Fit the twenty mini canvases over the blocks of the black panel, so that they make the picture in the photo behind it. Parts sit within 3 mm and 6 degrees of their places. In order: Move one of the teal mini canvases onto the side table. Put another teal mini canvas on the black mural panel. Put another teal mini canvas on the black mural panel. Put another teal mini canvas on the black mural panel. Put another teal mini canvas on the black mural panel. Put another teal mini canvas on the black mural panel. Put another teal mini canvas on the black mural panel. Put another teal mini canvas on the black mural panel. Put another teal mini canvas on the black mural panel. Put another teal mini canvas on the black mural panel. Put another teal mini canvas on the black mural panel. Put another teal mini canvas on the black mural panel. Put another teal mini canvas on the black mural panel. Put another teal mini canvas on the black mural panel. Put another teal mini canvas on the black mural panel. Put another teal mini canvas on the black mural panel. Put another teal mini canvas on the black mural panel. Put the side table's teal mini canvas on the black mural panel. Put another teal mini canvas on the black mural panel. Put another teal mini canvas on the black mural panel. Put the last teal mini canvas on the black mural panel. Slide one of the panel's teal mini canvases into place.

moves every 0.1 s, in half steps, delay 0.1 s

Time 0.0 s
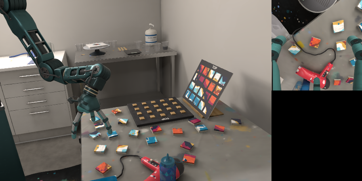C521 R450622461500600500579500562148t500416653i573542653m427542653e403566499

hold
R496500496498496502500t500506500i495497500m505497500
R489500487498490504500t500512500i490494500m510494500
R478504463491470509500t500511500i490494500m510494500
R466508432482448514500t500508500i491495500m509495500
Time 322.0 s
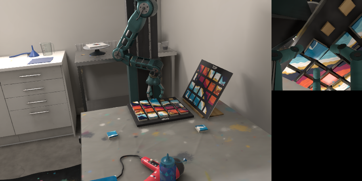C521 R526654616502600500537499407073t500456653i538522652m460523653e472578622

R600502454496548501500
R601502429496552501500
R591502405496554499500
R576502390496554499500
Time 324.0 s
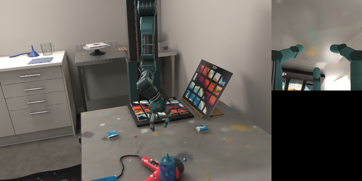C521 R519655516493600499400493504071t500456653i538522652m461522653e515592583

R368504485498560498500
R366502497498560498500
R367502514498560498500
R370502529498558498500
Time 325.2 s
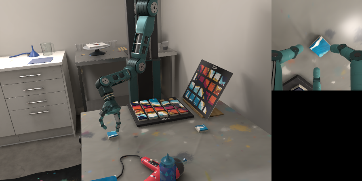C521 R463656523500600500443500582071t500456653i538522652m461522653e498589584

R497508506
R492516511
R490526512
R490532510
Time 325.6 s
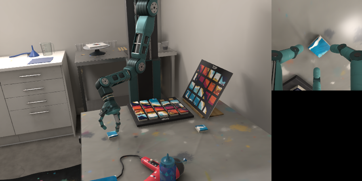C521 R462658524500600500443500582071t500456653i538522652m461522653e498589584

R495542507
R497546504
R500536502
R500522500
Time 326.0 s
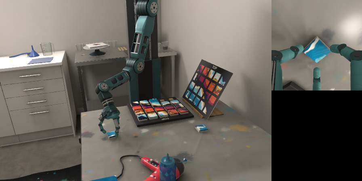C521 R461666525500600500443500582071t500456653i538522652m461522653e496588583

R500512500
hold
hold
hold
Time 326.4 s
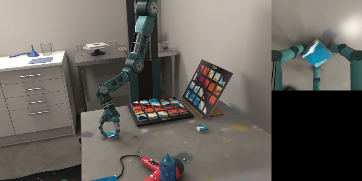C521 R460669525500600500443500582071t500456653i538522652m461522653e495588582

R500498500t500505500i496498500m505497500
hold
R500498500t500505500i496498500m505497500
Rt500505500i496498500m505497500
Rt500502499m503498499
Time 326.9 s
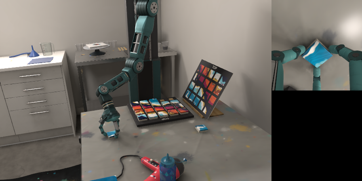C521 R460669525500600500443500582061t500462653i534520652m466520653e495588582

R500498500t500505499i493496499m507496498
R500486500t500507498i491495497m509495497
R502470500
R502452500
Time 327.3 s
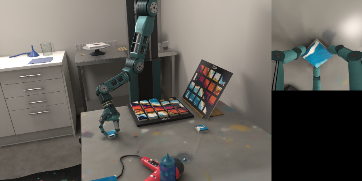C521 R460667525500600500443500582058t500463652i533519652m468519652e496588582

R509440498500498500500
R528444491500490500500
R558458482500478500500
R594476477500466500500t500504499m509495498
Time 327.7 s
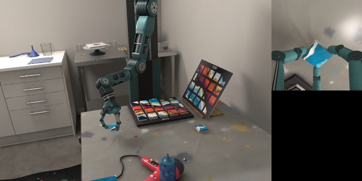C521 R464656524499600500439500579055t500467651i533519652m468519652e499590585

R623492476500458498500t500501500i491495498
R637498483500452498500i491496498
R642500492500448498500i491496498
R641500506500448500500i492496498m509496497
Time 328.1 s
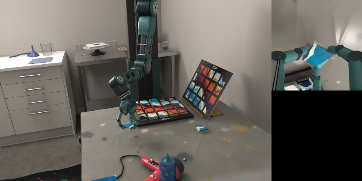C521 R489654520499600500418499557055t500467652i532519652m468518652e507592586

R639500518500446498500i492497498m509496497
R636500532500446498500i492497498m509496497
R634500544498444498500i492497498m508497498
R630500557498442498500i491497498m508497498
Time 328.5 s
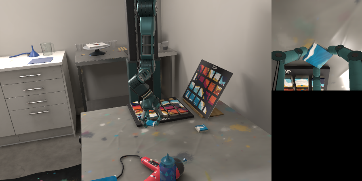C521 R518654525499600500402499522055t500467652i533519652m468518652e515593592

R624498568500440498500i491497498m509497498
R615498581500440498500i491497498m509497498
R607500591500438498500i491497498m509497498
R596500604500436498500i491498498m509497498
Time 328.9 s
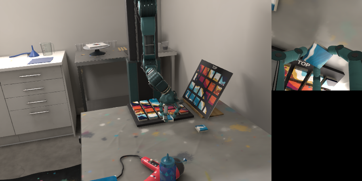C521 R543653539499600499402499479055t500467652i532519652m468518652e519594601

R584500614502434498500i491498498m509498498
R568500623503432496500i491498498m509498498
R555500630503430496500i490498498m510498498
R535500637502426498500i490498498m510498498
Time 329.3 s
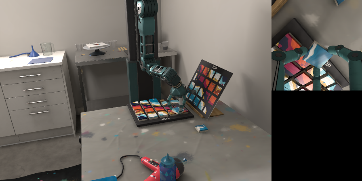C521 R559653563499600499423499437055t500467652i532519652m468518652e516594610

R518500642500422498500i491498498m510498498
R496500642500420498500t500501500i490498498m510498498
R474500638502418498500i490498498m510498498
R451500629502414500500i490498498m510498498
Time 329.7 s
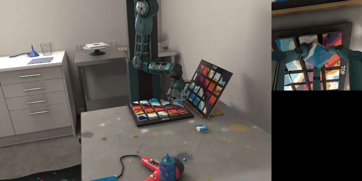C521 R561653592500600498468498405055t500467652i532519652m468518652e505592616

R433500620502410500500i490498498m510498498
R418500601502412498500i490498498m510498498
R417500576504422499500i490498498m510498498
R436500547504444501500i490498498m510498498
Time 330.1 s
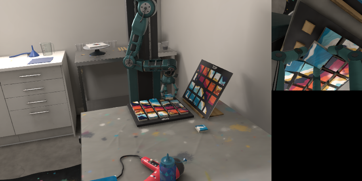C521 R547653615501600498528498404055t500467652i532519652m468518652e489589611

R463500524502468500500i490498498m510498498
R484500509502486500500t500500499i490499498m510498498
Ri490499498m510499498
Ri490499498m510499498
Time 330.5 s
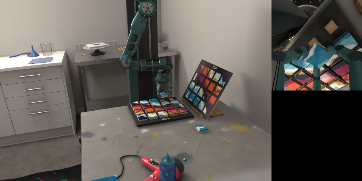C521 R540653619501600500548499412055t500466651i532519652m468518652e483586605

Ri490498498m510499498
Rt500504500i491495498m509495498
Rt500505499i490494497m510494497
R502498500m511494497
Ri489494497
hold
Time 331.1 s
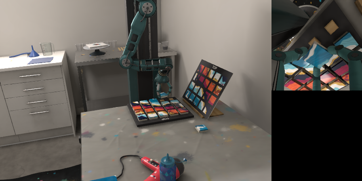C521 R540653619501600500548500412054t500468651i532519652m468518652e483586605

Rm511494497
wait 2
R501500496500508500500i489494497
R504502491500518500500i489494497
R519504473500538500500i489495497
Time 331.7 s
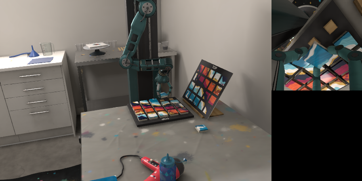C521 R540653619501600500545500411054t500468651i532519652m468518652e483586605

R539506454500558500500i489495497m512494497
R560508432500572500500i489495497m512494497
R569510413498576500500i489495497m511494497
R569508395498572500500i489495497m511495497
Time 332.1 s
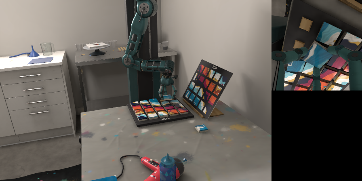C521 R549654608501600500504500400054t500468651i532519652m468518652e488588616

R560508387498564500500i489495497m511495497
R549506383500554500500i489495497m512495497
R541506381498550500500i489495497m512495497
R529504377498546500500i489495497m512495497
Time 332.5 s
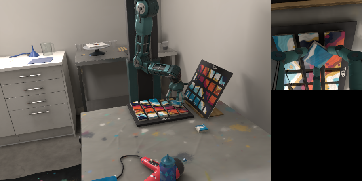C521 R561656585501600500461500408054t500468651i532519652m468518652e506592617

R519504375498542500500i489495497m512495497
R509504376498538500500i489495497m512495497
R501504376498536502500i489495497m512495497
R493504385500532502500i489495497m512495497
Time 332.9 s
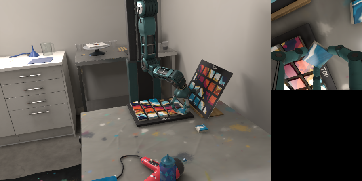C521 R565657559501600500436500423054t500468651i532519652m468518652e519594605

R491502399500526500500i488495497m512495497
R493500431498518500500i488495497m512495497
R495500462i488496497m512495497
R499500486498504502500i488496497m512495497
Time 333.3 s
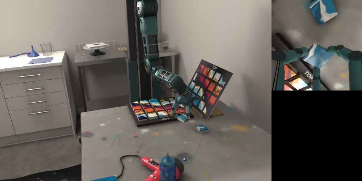C521 R563657541500600500424500435054t500468651i532519652m468518652e524593591

Ri488496497m512496497
Ri488496497m512496497
Ri488496497m512496497
R500504500i488496497m512496497
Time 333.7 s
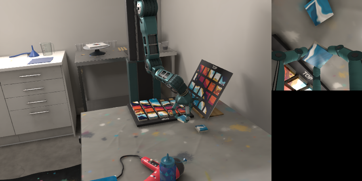C521 R563657540500600499423499436054t500468651i532519652m468518652e525593590

R500518500i488496497m512496496
R500534502i488496497m512496496
R500540500i488496497m512496497
R500538500i488496497m512496497
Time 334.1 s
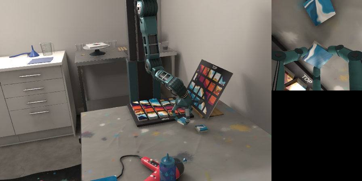C521 R563662540500600499423499436054t500468651i532519652m468518652e525593590

R500530500i488496497m512496497
R500522500i488496497m512496497
R500514500i488496497m512496497
R500510500i488496497m512496497
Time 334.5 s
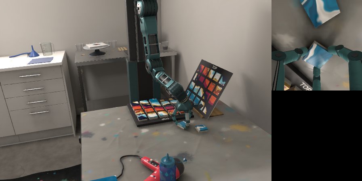C521 R563668540500600499423499436054t500468651i532519652m468518652e525593588

Ri488496497m513496497
Ri488496497m513496497
Ri488496497m513496497
Ri488496497m513496497
Rt500502499i491497498m510497498
Rt500501500i497499500m503499500
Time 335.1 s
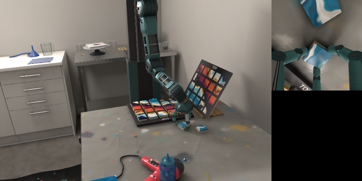C521 R563669540500600499423499436054t500468651i532519652m468518652e525592588

R500498500t500499500i501500500m499500500
Rt500499500i501501500
R500498500t500498500i501501500m499501500
R500498500t500497500i502501500m498501500
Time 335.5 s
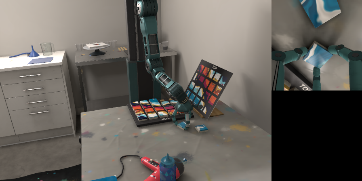C521 R563669540500600499423499436057t500467651i534520652m467519652e525592588

R500496500t500493501i505503500m495503500
R500488500t500492501
R500480502i502501500
R500466502500498500500t500496500
